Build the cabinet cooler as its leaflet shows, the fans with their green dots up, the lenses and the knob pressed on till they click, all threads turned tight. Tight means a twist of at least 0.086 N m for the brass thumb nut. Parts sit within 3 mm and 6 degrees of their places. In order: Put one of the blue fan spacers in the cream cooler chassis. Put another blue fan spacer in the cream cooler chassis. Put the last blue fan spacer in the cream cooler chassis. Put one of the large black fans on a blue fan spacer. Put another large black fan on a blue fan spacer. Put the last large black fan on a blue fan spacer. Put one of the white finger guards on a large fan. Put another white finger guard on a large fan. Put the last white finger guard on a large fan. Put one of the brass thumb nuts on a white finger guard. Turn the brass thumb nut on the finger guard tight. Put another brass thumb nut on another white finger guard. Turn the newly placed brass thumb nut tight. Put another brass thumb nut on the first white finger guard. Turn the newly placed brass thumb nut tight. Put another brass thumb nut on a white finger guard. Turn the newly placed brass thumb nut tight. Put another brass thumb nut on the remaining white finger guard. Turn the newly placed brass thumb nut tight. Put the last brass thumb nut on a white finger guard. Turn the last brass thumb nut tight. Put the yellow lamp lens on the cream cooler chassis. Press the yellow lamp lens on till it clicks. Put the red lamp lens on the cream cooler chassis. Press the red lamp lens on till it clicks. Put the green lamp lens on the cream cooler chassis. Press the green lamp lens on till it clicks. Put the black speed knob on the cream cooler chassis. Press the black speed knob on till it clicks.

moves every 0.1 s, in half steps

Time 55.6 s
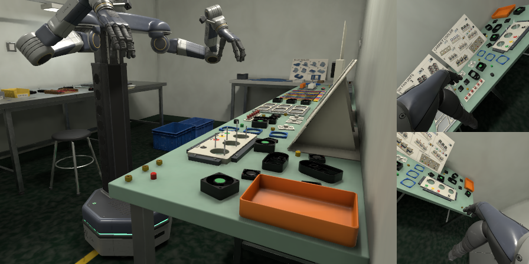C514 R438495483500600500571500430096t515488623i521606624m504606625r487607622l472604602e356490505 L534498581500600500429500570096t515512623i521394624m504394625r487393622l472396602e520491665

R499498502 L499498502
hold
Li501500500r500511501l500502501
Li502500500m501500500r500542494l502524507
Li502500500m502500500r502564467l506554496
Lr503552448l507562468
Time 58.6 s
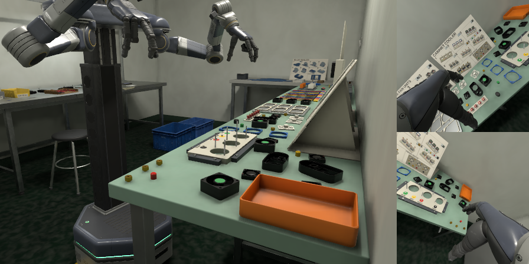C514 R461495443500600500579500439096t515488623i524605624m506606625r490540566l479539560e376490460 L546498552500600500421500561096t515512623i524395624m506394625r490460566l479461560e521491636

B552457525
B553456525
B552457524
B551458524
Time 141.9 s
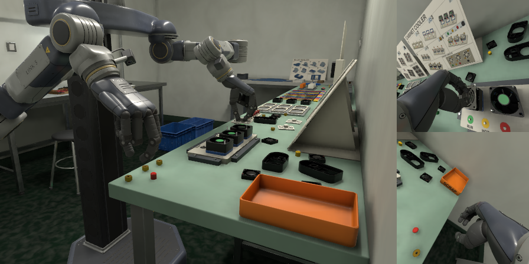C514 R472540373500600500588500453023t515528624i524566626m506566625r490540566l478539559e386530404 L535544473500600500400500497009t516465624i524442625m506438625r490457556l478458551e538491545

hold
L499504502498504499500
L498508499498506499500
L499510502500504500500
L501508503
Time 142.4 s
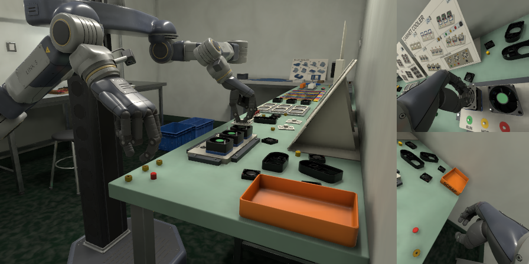C514 R472540373500600500588500453023t515528624i524566626m506566625r490540566l478539559e386530404 L535545473500600500400500500009t516465625i524442625m506438625r490457556l478458551e538492545

L501506503
hold
hold
L499496502
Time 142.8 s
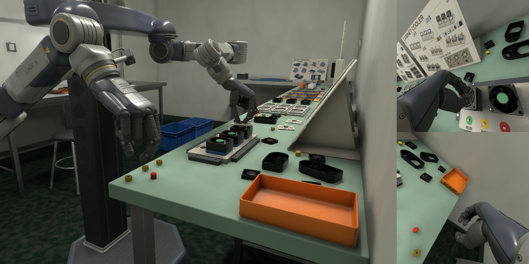C514 R472540373500600500588500453023t515528624i524566626m506566625r490540566l478539559e386530404 L535546473500600500400500500009t516465625i524443625m506438625r490457556l478458551e538492545

L499490502
L499490502
L499492502
L499494504
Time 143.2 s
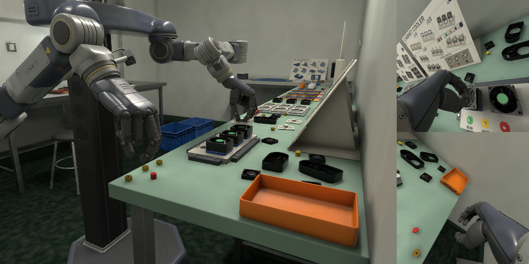C514 R472540373500600500588500453023t515528624i524566626m506566625r490540566l478539559e386530404 L535544472500600500400500500009t516465625i524442625m506438625r490457556l478458551e538491545

L499496504t500490497i499503499m500506497
hold
L499498502
hold
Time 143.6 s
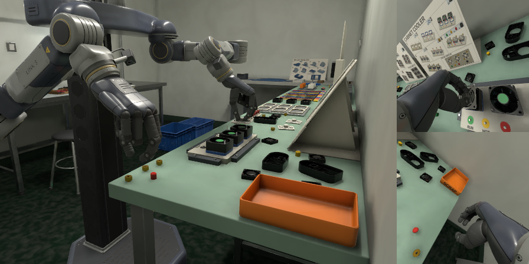C514 R472540373500600500588500453023t515528624i524566626m506566625r490540566l478539559e386530404 L535544473500600500400500500009t516465625i524442625m506438625r490457556l478458551e538491545

hold
L499504502e501496496
L498510499500498500500
L498510499
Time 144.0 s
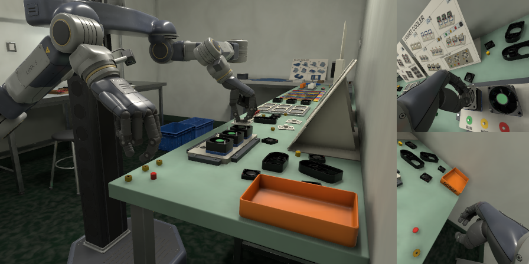C514 R472540373500600500588500453023t515528624i524566626m506566625r490540566l478539559e386530404 L535545472500600500400500499009t515465625i524442625m506438625r490457556l478458551e538491545

L499510502
hold
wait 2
L498502503
L498496503
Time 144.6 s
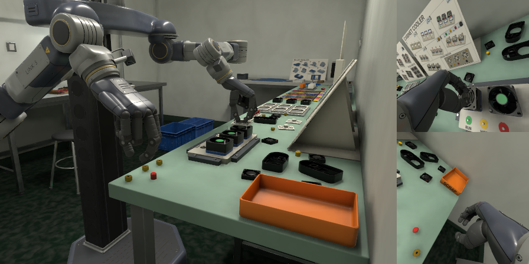C514 R472540373500600500588500453023t515528624i524566626m506566625r490540566l478539559e386530403 L535545472500600500400500499009t515465625i524442625m506438624r490457556l478458551e538491544

L498492503
L498492503
L498494503
L501496503
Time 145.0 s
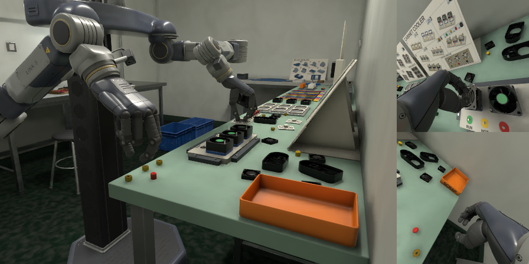C514 R472540373500600500588500453023t515528624i524566626m506566625r490540566l478539559e386530403 L535544472500600500400500499009t515465625i524442625m506438625r490457556l478458551e538491545

hold
hold
hold
L499504504
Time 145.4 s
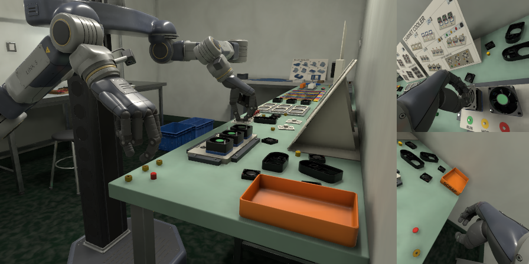C514 R472540373500600500588500453023t515528624i524566626m506566625r490540566l478539559e386530404 L535544472500600500400500499009t515465625i524442625m506438625r490457556l478458551e538491545

L500508507
L501510506t499490497m500505498
L502508504
L501506503
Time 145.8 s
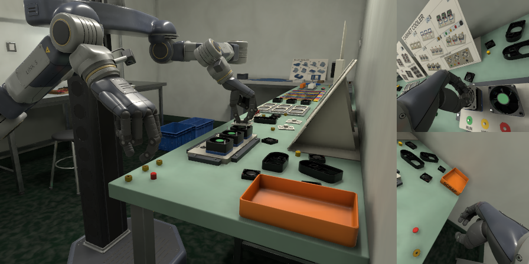C514 R472540373500600500588500453023t515528624i524566626m506566625r490540566l478539559e386530404 L536546473500600500400500499009t515465625i524443625m506438625r490457556l478458551e538492545

hold
hold
L501496503
L501490503
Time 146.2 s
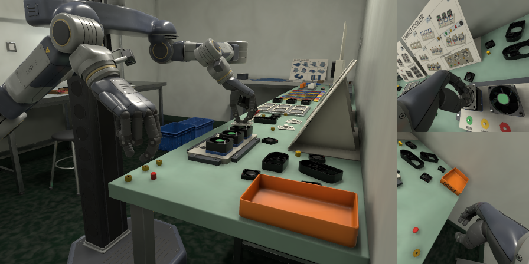C514 R472540373500600500588500453023t515528624i524566626m506566625r490540566l478539559e386530403 L536545473500600500400500499009t515465625i524442625m506438625r490457556l478458551e538492545

L501490503
L498492503
L498494503
L499496502
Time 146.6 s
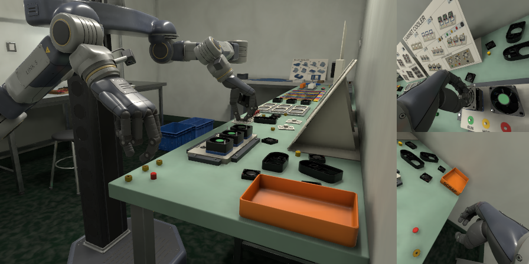C514 R472540373500600500588500453023t515528624i524566626m506566625r490540566l478539559e386530404 L536544473500600500400500499009t514464624i524442625m506438625r490457556l478458551e538491545

hold
hold
L500504500500496500500
L498508499e500496493
L498508499500498500500e498498492
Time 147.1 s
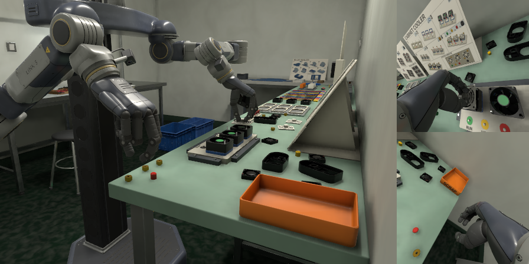C514 R472540373500600500588500453023t515528624i524566626m506566625r490540566l478539559e386530404 L536545472500600500400500498009t514464624i524442625m506438625r490457556l478458551e538491544

L499508502
hold
hold
Lt501490497m500506498
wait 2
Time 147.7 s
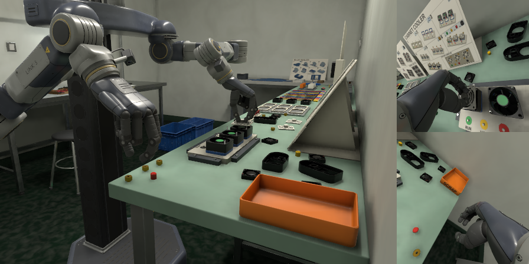C514 R472540373500600500588500453023t515528624i524566626m506566625r490540566l478539559e386530403 L536545472500600500400500497009t514464624i524443625m506438625r490457556l478458551e538491544

L501500503
L501494503
L501492503
L498492503
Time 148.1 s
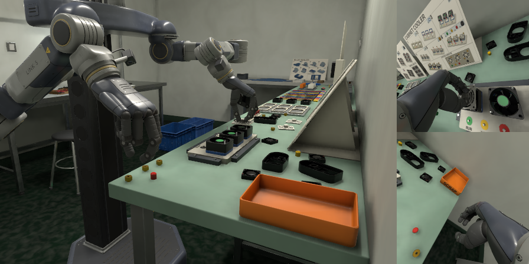C514 R472540373500600500588500453023t515528624i524566626m506566625r490540566l478539559e386530403 L536545472500600500400500497009t515464624i524443625m506438625r490457556l478458551e538491544

L498494503
L499496502
hold
hold
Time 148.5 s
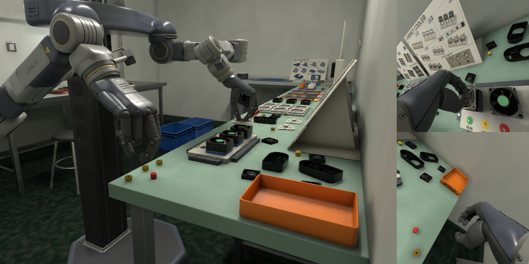C514 R472540373500600500588500453023t515528624i524566626m506566625r490540566l478539559e386530403 L536544472500600500400500497009t515464624i524443625m506438625r490457556l478458551e538491544

L498504503500498500500
L495508504
L495510504497498501500
L498510503
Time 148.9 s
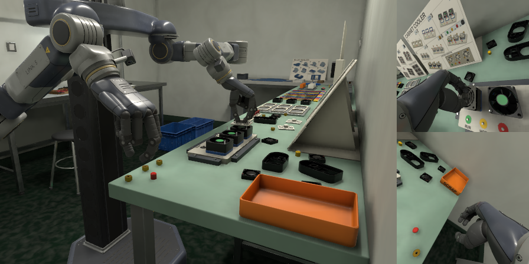C514 R472540373500600500588500453023t515528624i524566626m506566625r490540566l478539559e386530403 L535546472500600499400500496009t514464624i524443625m506438625r490457556l478458551e538492544

hold
Lt502489496
hold
hold
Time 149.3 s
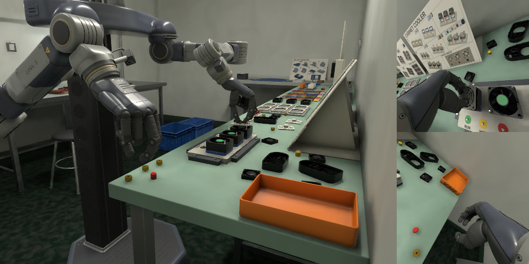C514 R472540373500600500588500453023t515528624i524566626m506566625r490540566l478539559e386530403 L535546473500600499400500496009t514464624i524443625m506437625r490457556l478458551e538492544

L499496502
L499490502
L499488502
hold
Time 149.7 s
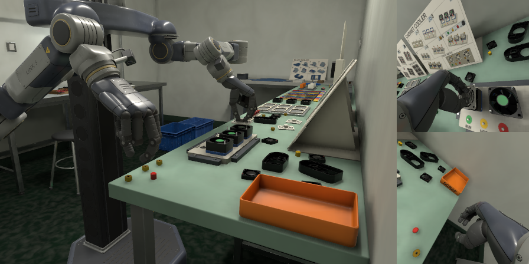C514 R472540373500600500588500453023t515528624i524566626m506566625r490540566l478539559e386530403 L535544472500600499400500496009t515464624i524442625m506438625r490457556l478458551e538492544

L498494503
hold
L501498503
hold
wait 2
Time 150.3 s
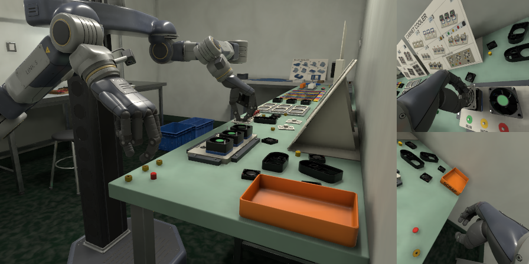C514 R472540373500600500588500453023t515528624i524566626m506566625r490540566l478539559e386530403 L535544472500600499400500496009t515464624i524442625m506438625r490457556l478458551e538491544

L501504503503498499500
L501510503503496499500t501491497i499504499m500507497
L501510503500496500500
L501508503
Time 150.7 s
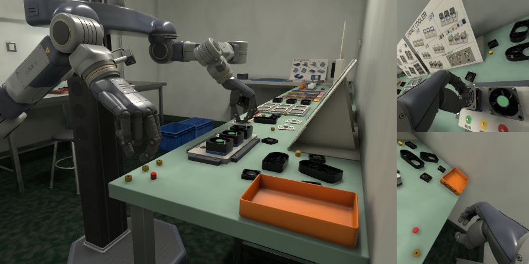C514 R472540373500600500588500453023t515528624i524566626m506566625r490540566l478539559e386530403 L535545472500600500400500493009t515464624i524443625m506438624r490457556l478458551e538492543

hold
hold
hold
L498502503e499492497
L498496503
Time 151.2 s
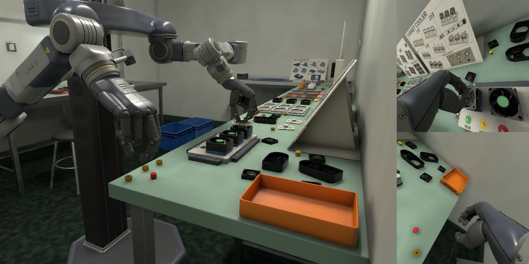C514 R472540373500600500588500453023t515528624i524566626m506566625r490540566l478539559e386530403 L535545472500600500400500493009t515465624i524443625m506438624r490457556l478458551e538491543

L499492502
L501492503
L499494504
hold
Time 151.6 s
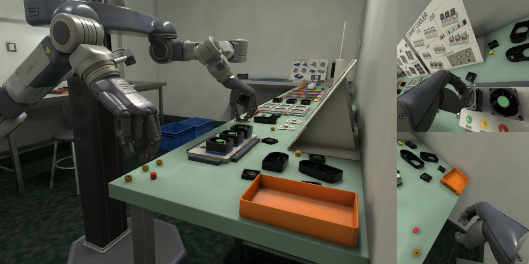C514 R472540373500600500588500453023t515528624i524566626m506566625r490540566l478539559e386530403 L535544473500600500400500493009t516465624i524443625m506438624r490457556l478458551e538491543

L499498502
hold
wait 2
L499504502500508500500
L499508502498516499500
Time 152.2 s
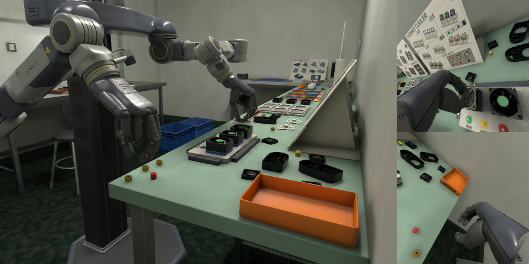C514 R472540373500600500588500453023t515528624i524566626m506566625r490540566l478539559e386530403 L535544472500600500400500496009t516465624i524443625m506438624r490457556l478458551e538491544

L499508502498512499500
L498508503
hold
hold
